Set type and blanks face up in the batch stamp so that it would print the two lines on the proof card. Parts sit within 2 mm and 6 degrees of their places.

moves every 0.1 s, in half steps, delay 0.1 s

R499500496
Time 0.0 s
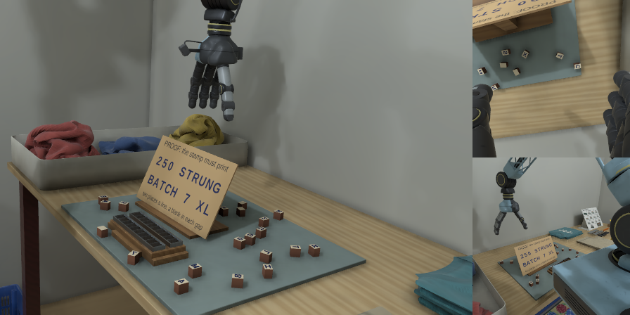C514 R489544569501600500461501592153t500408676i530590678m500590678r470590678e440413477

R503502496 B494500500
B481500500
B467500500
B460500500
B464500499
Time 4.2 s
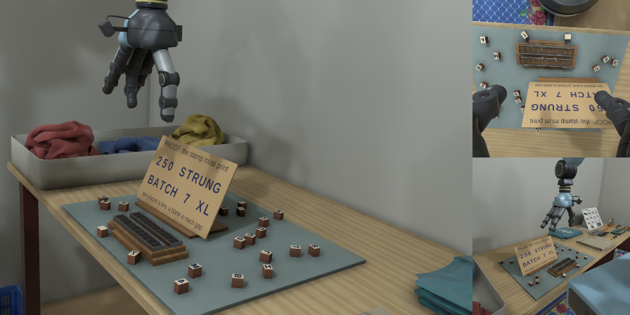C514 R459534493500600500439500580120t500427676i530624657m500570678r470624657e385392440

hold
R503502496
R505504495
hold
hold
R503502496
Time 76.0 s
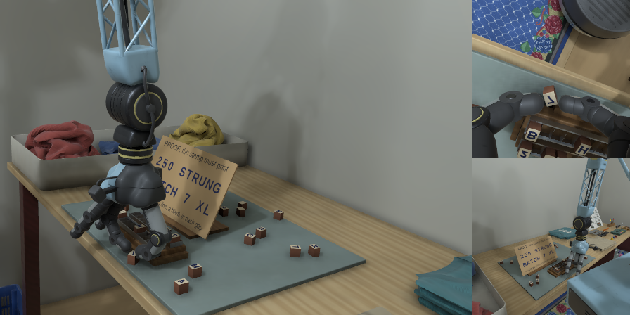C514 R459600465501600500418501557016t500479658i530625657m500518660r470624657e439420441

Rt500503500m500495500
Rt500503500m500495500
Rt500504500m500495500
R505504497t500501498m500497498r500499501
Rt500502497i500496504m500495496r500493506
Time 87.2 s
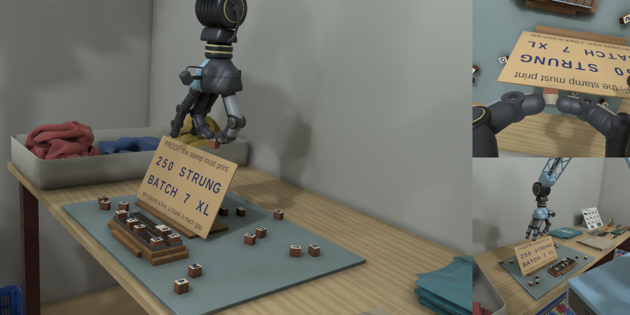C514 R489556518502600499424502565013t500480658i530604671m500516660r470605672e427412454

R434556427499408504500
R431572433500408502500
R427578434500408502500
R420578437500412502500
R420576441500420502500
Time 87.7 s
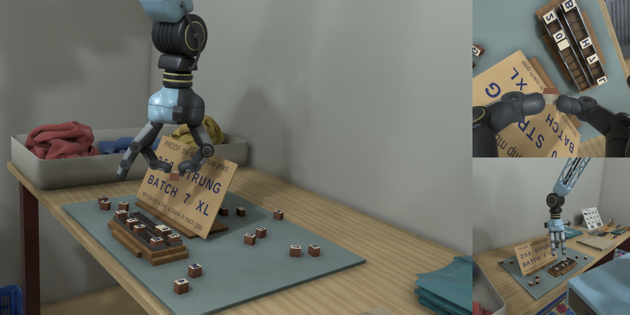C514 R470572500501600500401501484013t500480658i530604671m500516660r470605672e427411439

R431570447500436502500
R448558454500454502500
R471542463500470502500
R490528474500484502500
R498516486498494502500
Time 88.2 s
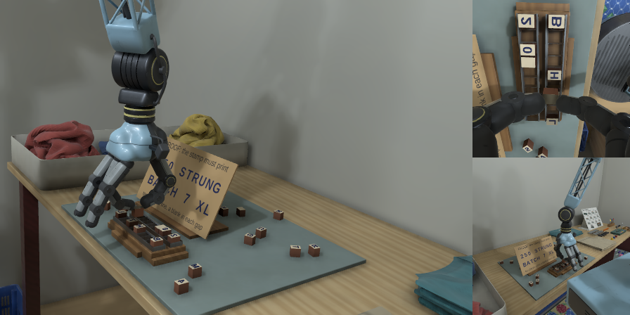C514 R456587489501600500419500441013t500480658i530604671m500516660r470605672e433416435

R501510494
R502506498500500500500
hold
hold
R504502499
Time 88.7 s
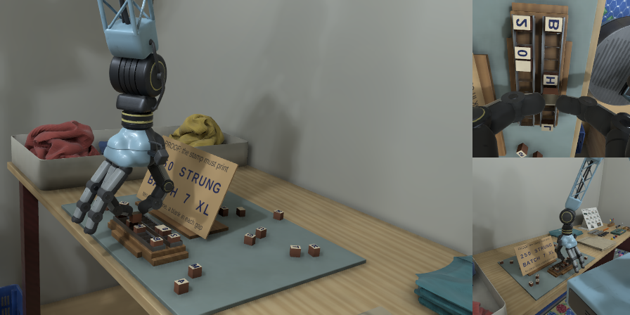C514 R455589488501600500420500440013t500480658i530604671m500516660r470605672e434417435

hold
hold
hold
R504504499
R504508499504500503500
R504512499
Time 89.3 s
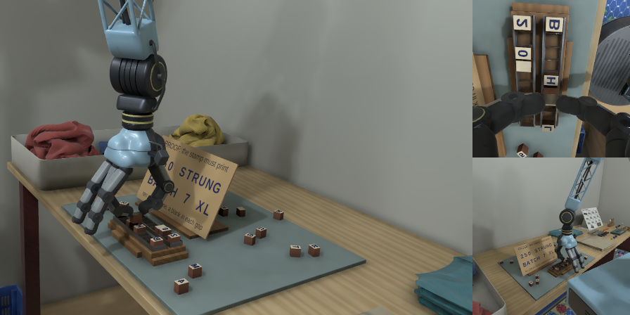C514 R455589488501600500420500440013t500480658i530604671m500516660r470605672e434417436

R505512497
R502512498
R502514498
R503514496
R504512499
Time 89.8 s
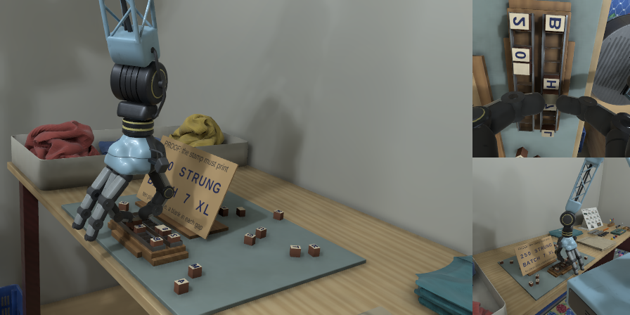C514 R455593488500600501420501440013t500480658i530604671m500516660r470605672e437419436

R502512498
R503512496
hold
R504504499
R502498498500500500500
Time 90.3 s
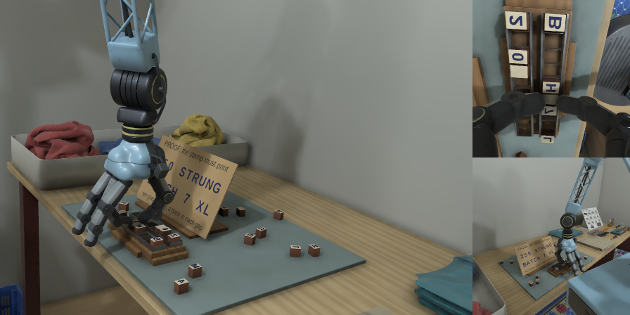C514 R455595488500600501420501440013t500480658i530604671m500516660r470605672e439421437

hold
R503500496
hold
hold
hold
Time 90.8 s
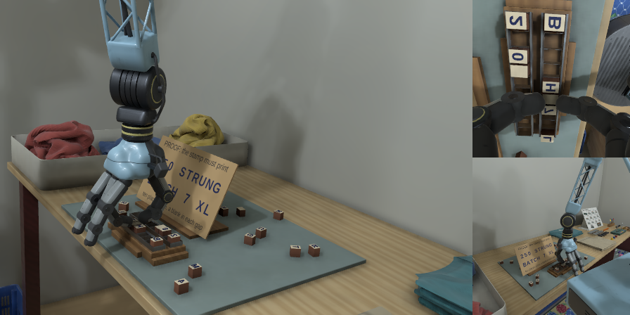C514 R455595488500600501420501440013t500480658i530604671m500516660r470605672e438420438

R504500499t500502499m500498499
R504498499t500501500m500499500
R504496499t500499500m500501500
R502492500
R498478516t500498500m500502500
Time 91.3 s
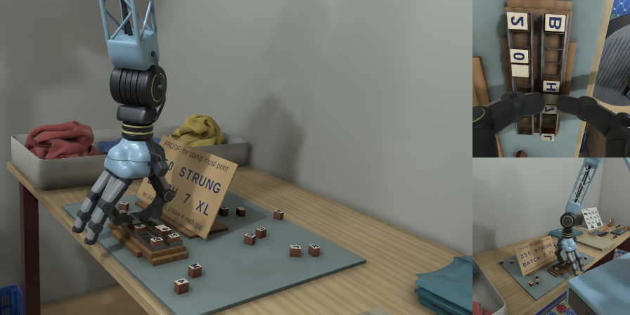C514 R455594488500600501420501440013t500480658i530604671m500516660r470605672e438420437

R490468537500494500500t500497500i500509495m500504500r500509494
R475472573498482500500i500513492r500514490
R464482606498472502500i500514491r500514490
R457494625498468502500i500512491r500511491
R457504623500466502500r500507494
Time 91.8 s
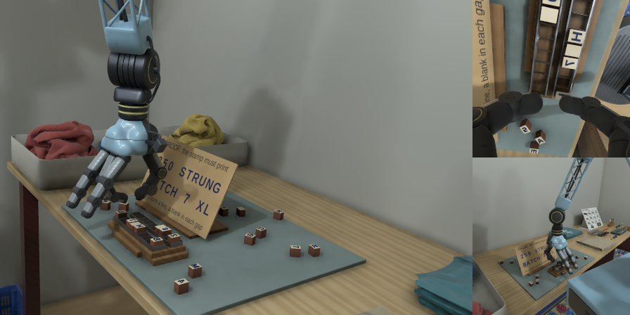C514 R450588503501600500428500431020t500477658i530616664m500520660r470617663e434417444

R464512608500472500500i500505496
R471518587500480500500r500503498
R481522556i500501499
R492522525
R501516506i500501499
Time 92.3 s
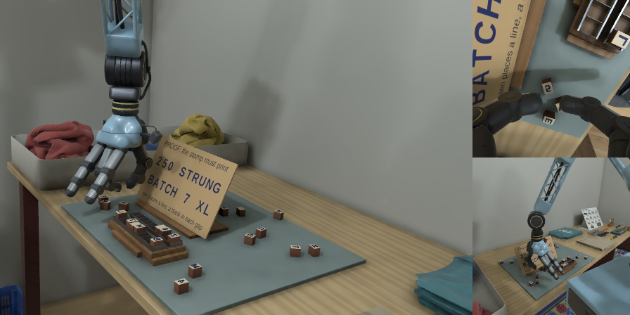C514 R440591530501600499444499417020t500477658i530623658m500520660r470625657e438422462

Ri500503497
hold
hold
hold
R504514499
R504526499
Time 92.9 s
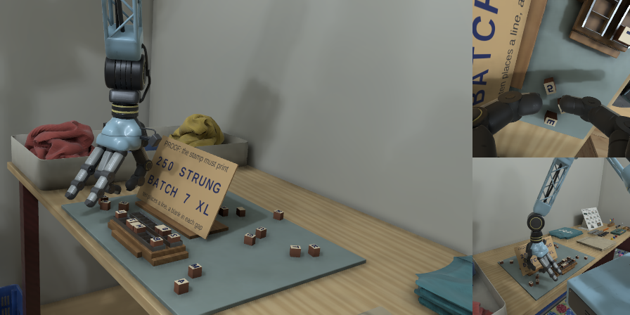C514 R440593531501600499444500417020t500477658i530623659m500520660r470625657e438423464

R504532499
R503528496
R503520496
R503514496
R502510498
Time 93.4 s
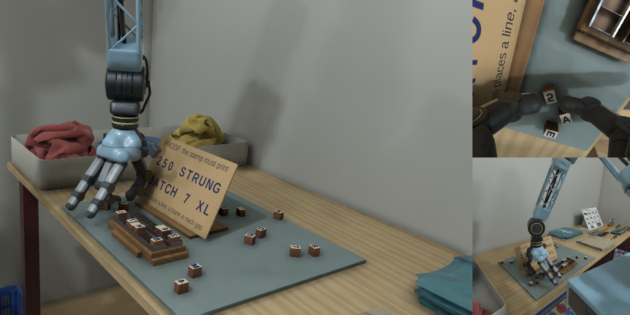C514 R440599531500600499444500417020t500477658i530622659m500520660r470625657e441427468

hold
R505504497
Rt500502500i500502498m500498500
Rt500505500m500495500
R502502498t500505500m500495500
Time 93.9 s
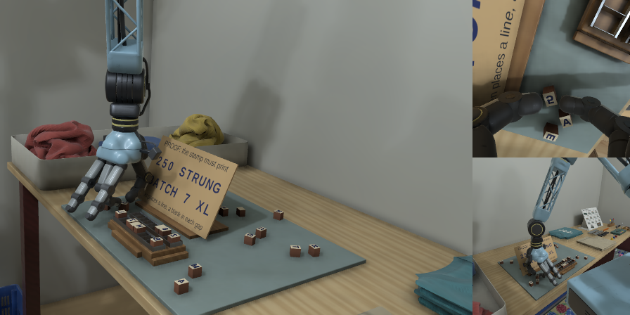C514 R440600531500600499444500417019t500478658i530622659m500519660r470625657e441428470

Rt500505500m500495500
Rt500504500m500495500
Rt500504500m500495500
Rt500501500m500498500
Rt500501498i500502498m500497498r500499501
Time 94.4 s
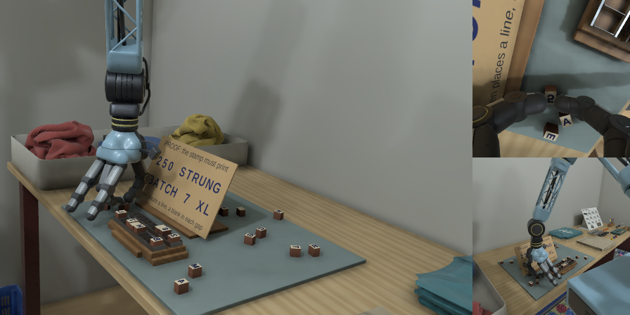C514 R440600531501600499444500417008t500483659i530621660m500514661r470625657e441428470

Ri500499501r500496503
Rt500502498i500498502m500495498r500494505
Ri500498502m500496498
Ri500498502r500493506
hold
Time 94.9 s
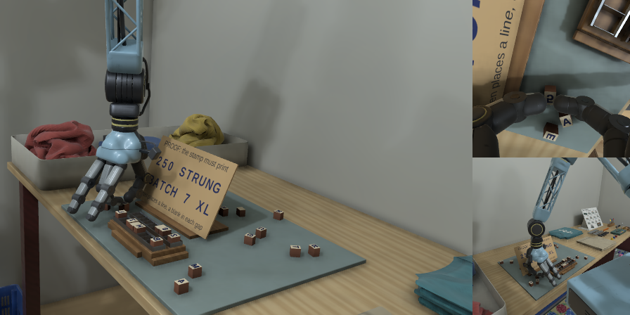C514 R440600531500600499444500417008t500482658i530619662m500513660r470619662e441428470

hold
R504496499i500499501r500501499
R505486497
R505466493500504500500
R510450485500512500500
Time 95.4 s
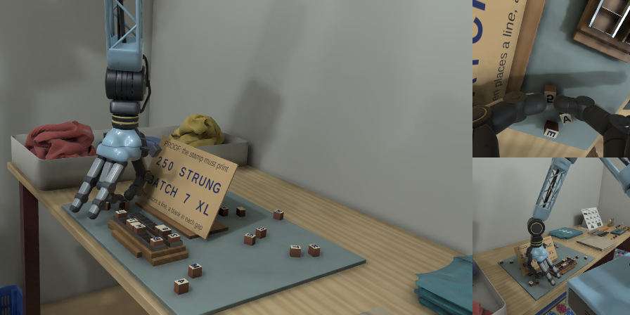C514 R440598530501600499444500417008t500482658i530617664m500513660r470614666e441427468

R525438465502540500500
R541436441502570502500
R554452425500586502500
R556474422500592502500
R554490423500594502500
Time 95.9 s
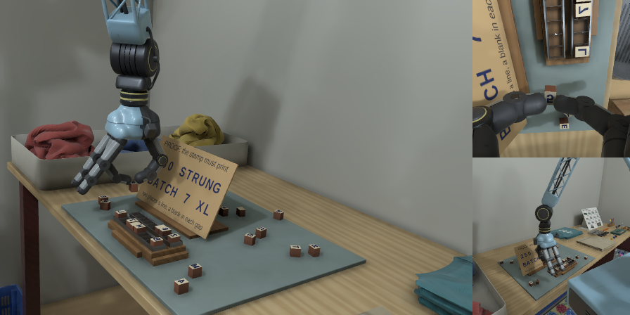C514 R449583518501600500409501458008t500482658i530617664m500513660r470614666e431415454

R552494423500594502500
R554498423500592500500
R556502423500590500500
R557506418498590500500
R560510412498588500500e487496549
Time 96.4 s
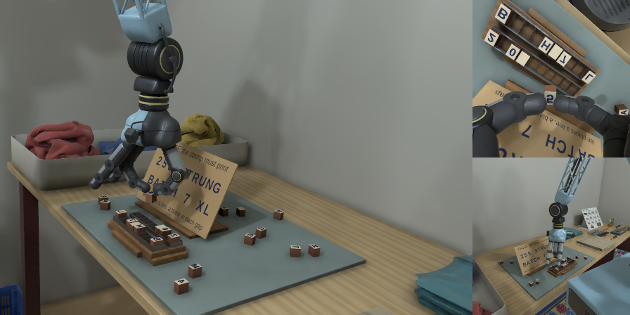C514 R462582498501600500410500543008t500482658i530617664m500513660r470614666e428412448

R555516417500570500500e495500546
R547522430500548500500e502504543
R533524452498524500500e502506551
R516526476e499504563
R505520491e494498570
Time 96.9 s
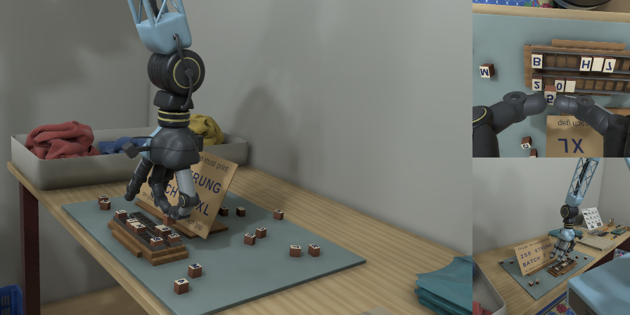C514 R474586480501600500440501580008t500482658i530617664m500513660r470614666e432415443

R505512495e487494571
R502506498e482490568
R502506500e480490568
R502504498e480490566
R502502498502500502500e480488564
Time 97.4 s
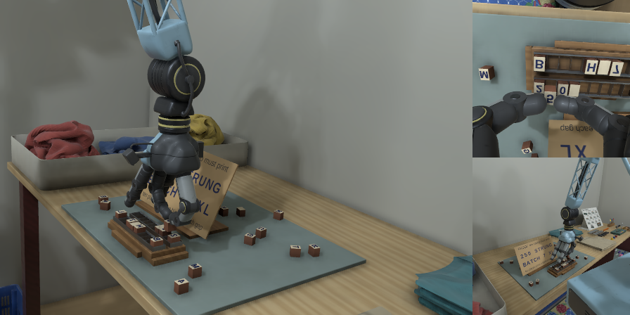C514 R474588480501600499439501579008t500482658i530617664m500513660r470614666e434417443

hold
hold
R502504498
R502506498504500503500
R502506498507500505500
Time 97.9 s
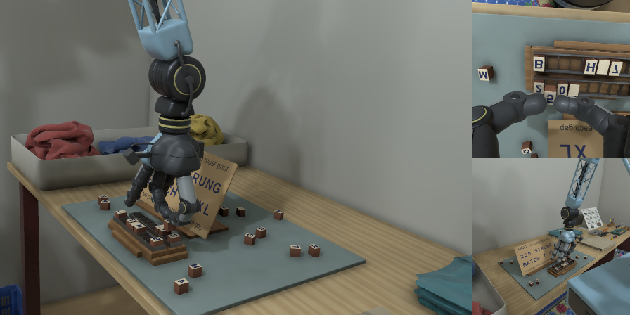C514 R474588480500600500439500579008t500482658i530617664m500513660r470614666e434417443

R503510496
R503512496
R502512500
R502512498
R503514496
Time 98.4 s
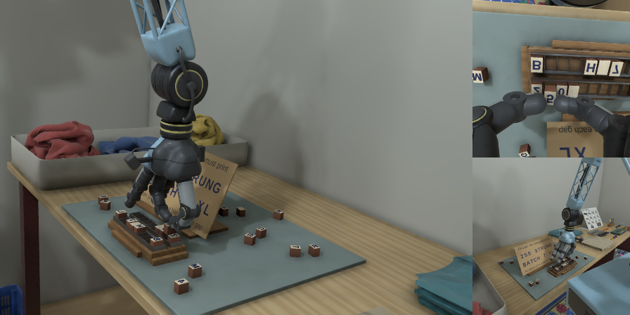C514 R474590480499600503439497579008t500482658i530617664m500513660r470614666e437419440

R502514498
R502514498
R503512496
R502508498
R502504498
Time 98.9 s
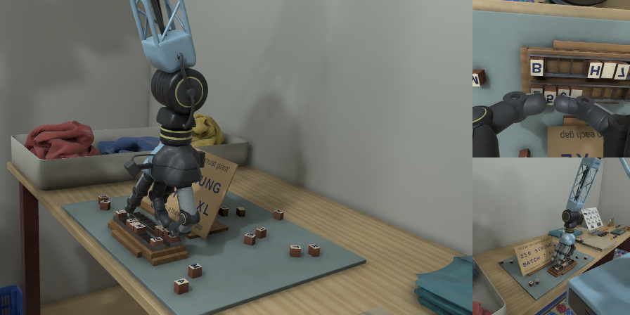C514 R474593480499600503439497579008t500482658i530617664m500513660r470614666e439421440

hold
hold
Rt500501499m500498499r500502499
R502500498t500499500m500499500r500501500
R502498498m500501500
R503494494
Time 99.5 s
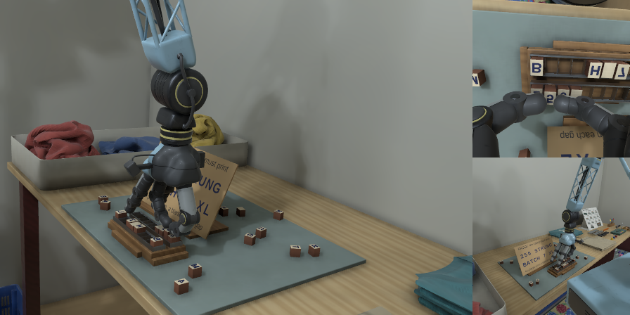C514 R474593480499600503439497579008t500482658i530617664m500513660r470615666e439421440

R511488477500502502500i500501499m500502500r500501499
R527484457500504502500t500496500i500504496m500505500r500506495
R551486431499516504500t500495500i500506495m500507500r500506495
R574492414499530508500i500505496r500505496
R596500415498542512500i500505496r500505496
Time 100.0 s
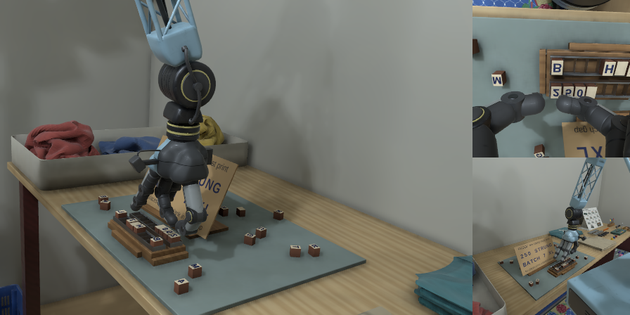C514 R479589472498600503444496583015t500479658i530616664m500517660r470614666e438420434

R609504432498548514500i500505495r500505496
R618510471498552514500r500505496
R618512512498554514500i500504496r500505496
R599512557500552514500r500505496
R571510594500550512500r500505495
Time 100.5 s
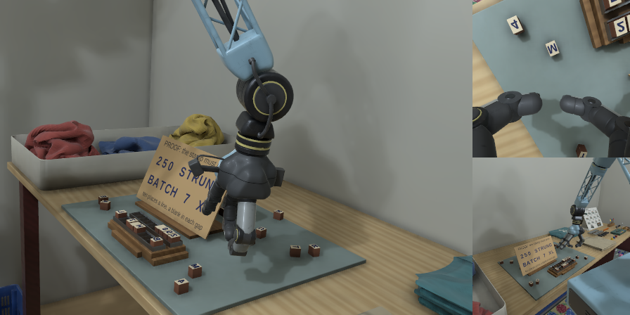C514 R507589460487599506486493599021t500477658i530620661m500521660r470619662e450433427

R538506613501544508500r500504496
R512504619503536507500r500504496
R496504605503522505500i500505496r500503497
R490508581
R492512553
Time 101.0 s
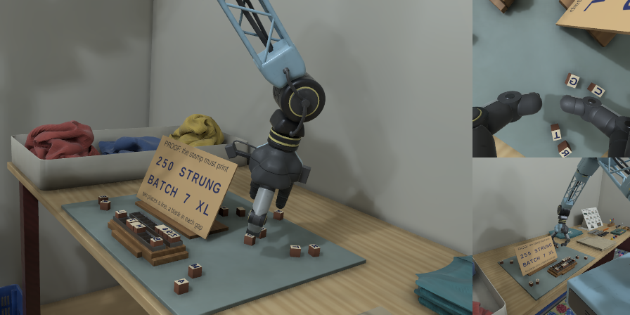C514 R516590488482598513523492597021t500476658i530621660m500521660r470620661e457442443

R496514530i500501499r500503497
R498512512r500503497
Rr500503497
Rr500503497
hold
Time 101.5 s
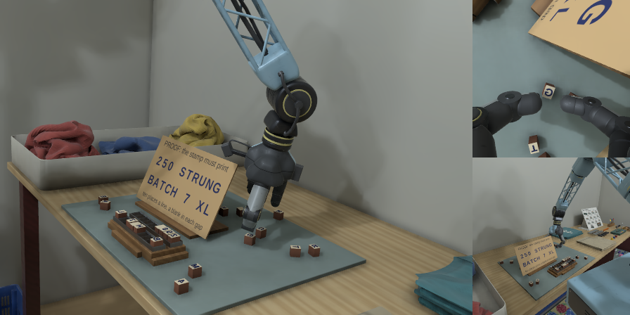C514 R514592496482598513523491597021t500476658i530625657m500521660r470617664e458443447

R502506498r500505496
R502516498
R502528498
R502532498r500505496
R502530498r500504496
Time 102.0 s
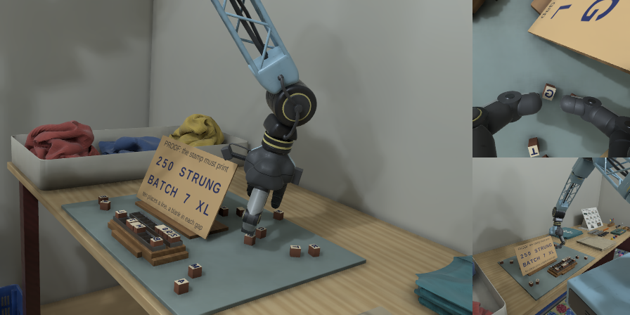C514 R514594496482598513523491597021t500476658i530625657m500521660r470620662e459444447

R502522498
R502516498r500504496
R502510498
R502508498
hold
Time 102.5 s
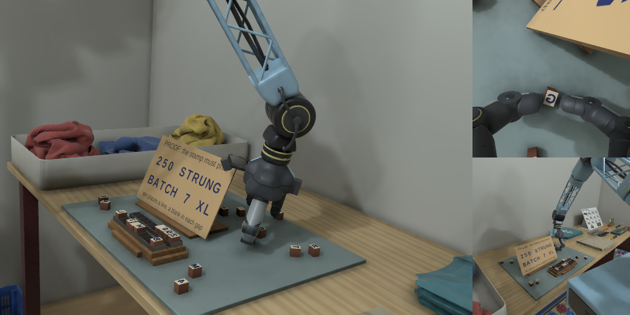C514 R515599496482597513523491597021t500476658i530625657m500521660r470621660e461448447

Rt500504500m500496500r500504497
Rt500505500m500495500
Rt500505500m500495500
Rt500504500m500495500
Rt500504500m500495500
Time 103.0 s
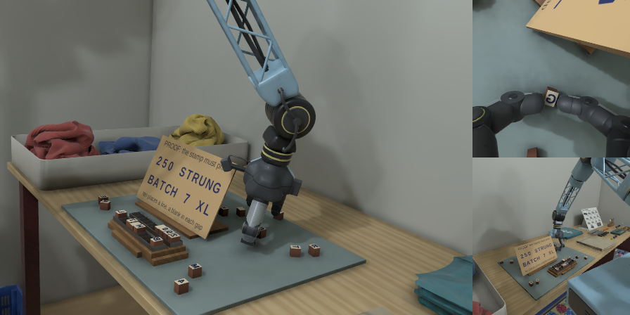C514 R515600496482598513523491597013t500480658i530625657m500517660r470624657e461448447

Rm500495500
Rt500501499m500499499
Rt500501498i500498502m500496497r500498502
Ri500495504r500494505
Rt500502499i500494505m500496498r500493506
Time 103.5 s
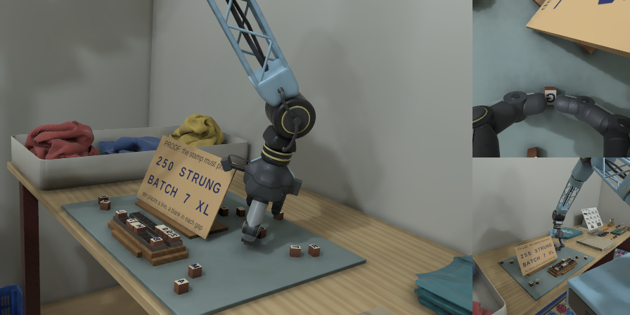C514 R515600496482598513523491597008t500483658i530625657m500514660r470625657e461448447

Ri500495505
Ri500493505r500494504
hold
Ri500499501r500495503
Rr500496503
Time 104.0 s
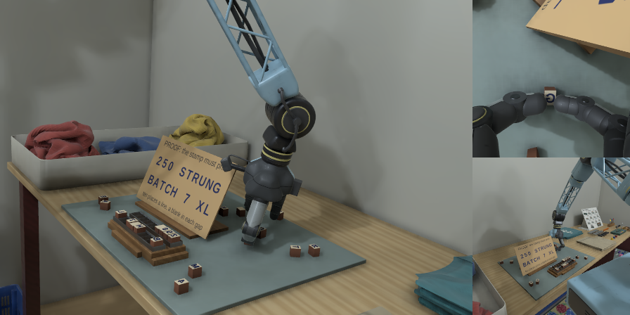C514 R515600496482598513523491597008t500482658i530612667m500513660r470615665e461448447

R500504500
hold
hold
hold
R500498498
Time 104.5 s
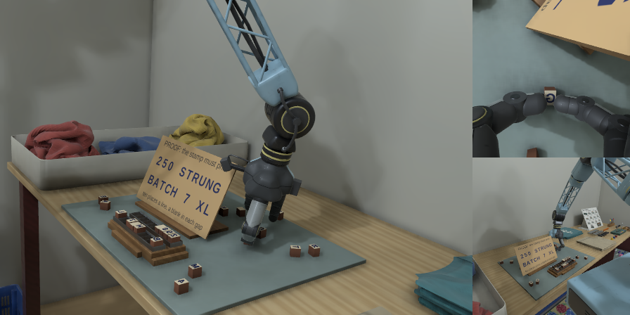C514 R515600496482598513523491597008t500482658i530617664m500513660r470611668e461448447

R500488498500502500500
R503470494500512500500
R500452490500524500500
R485428478500546500500
R465414466500566502500
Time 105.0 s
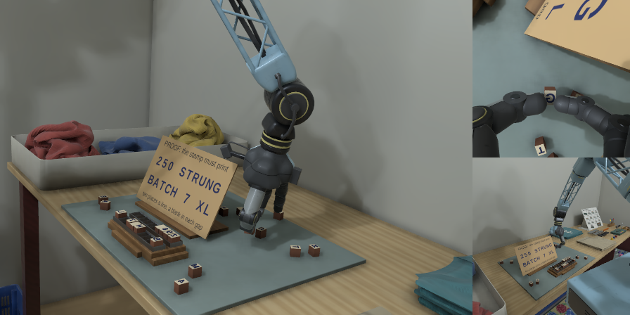C514 R514591495485598515535491593008t500482658i530617664m500513660r470611668e458442446

R439422461500578502500
R421442460500586502500
R410468464499588504500
R405488474499588504500
R406512496499588504500
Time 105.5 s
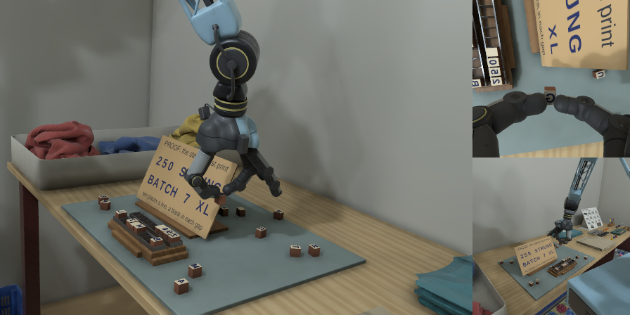C514 R495575486499598522590491542008t500482658i530617664m500513660r470611668e436418444

R410526517500588502500
R423530531500578502500
R434528535500568502500
R440530533499562504500
R448526525499556504500
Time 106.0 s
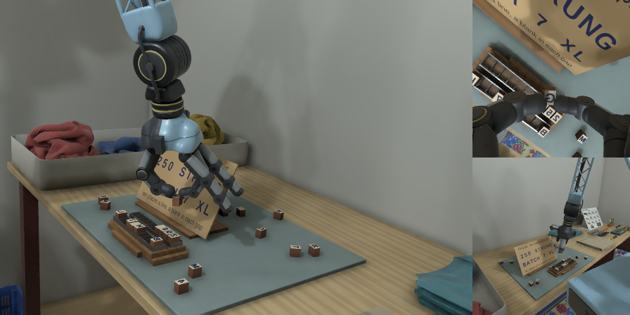C514 R474580493513598518595493469008t500482658i530617664m500513660r470611668e424410453

R457522518498550502500
R465520507498550500500
R467522501500550500500e446500619
R468524495500548502500e446506617
R469526493500546502500
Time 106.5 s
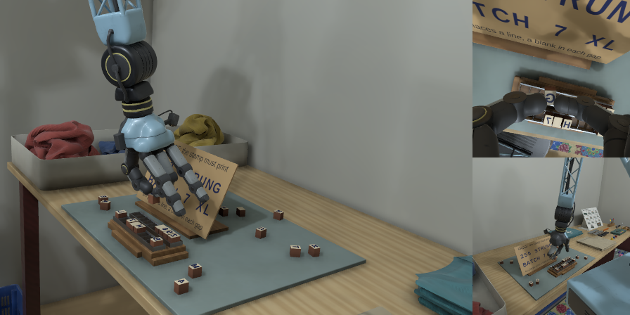C514 R461583503519598510573493432008t500482658i530617664m500513660r470611668e417408468

R476530486500540502500
R490528470500530500500
R507526456
R512520459500512502500
R516518464
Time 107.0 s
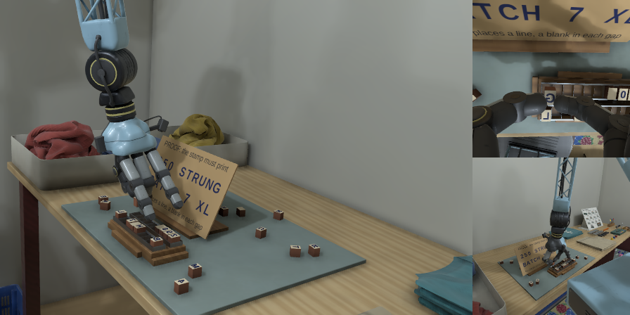C514 R453587507521598507559493420008t500482658i530617664m500513660r470611668e414410477

hold
hold
hold
R516512462
hold
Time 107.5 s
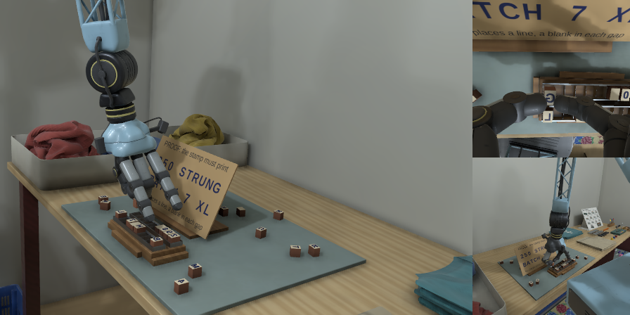C514 R453588508520598506559493420008t500482658i530617664m500513660r470611668e415410478

hold
hold
R516510462
hold
hold
hold
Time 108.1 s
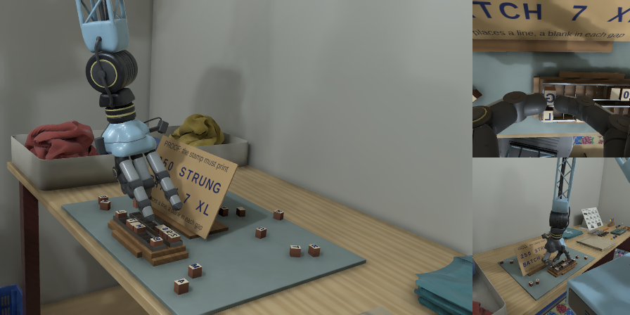C514 R453588508520598506559493420008t500482658i530617664m500513660r470611668e415410478

R516512460502508502500
R514512460503508505500
R512514461503508505500
R511518467
R511520469502506502500
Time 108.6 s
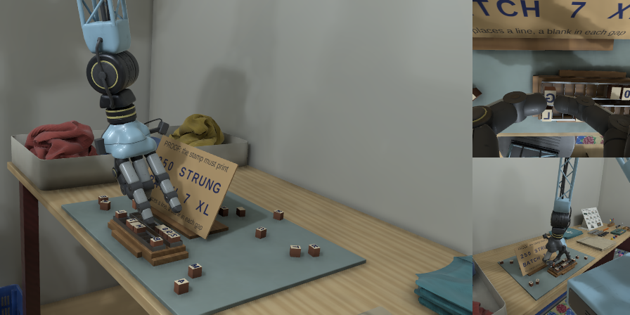C514 R452589507519598508559495420008t500482658i530617664m500513660r470611668e417410475

R512522472
R512520472
R510520475
R510518473
R510520473500504502500
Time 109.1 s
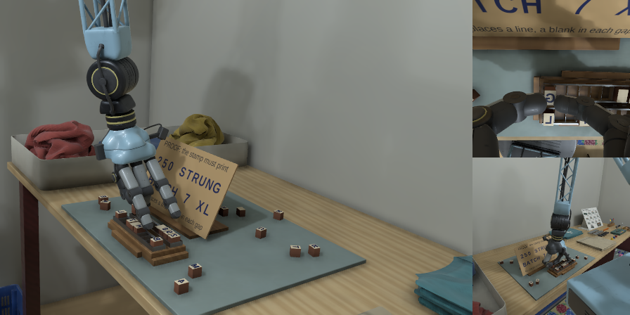C514 R452592507518598508559496419008t500482658i530617664m500513660r470611668e421413474

R508518477
R510508473500506500500
hold
hold
hold
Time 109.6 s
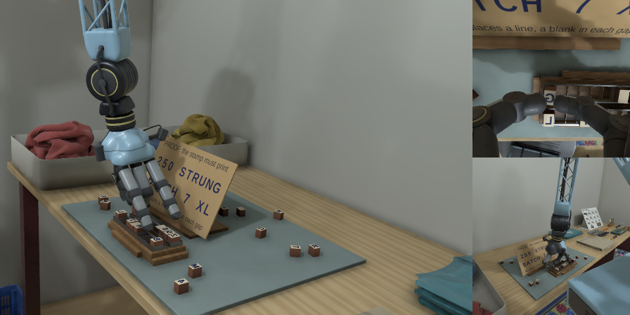C514 R452592507518598508559496420008t500482658i530617664m500513660r470611668e422413474

hold
hold
R513500470
R515492466
R516492464500508502500
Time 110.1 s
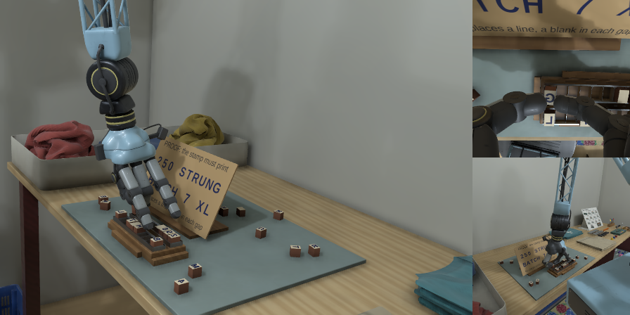C514 R452592508518598508560496420008t500482658i530617664m500513660r470611668e421413474

R518496462
R520502461
R518506458
hold
R516510460
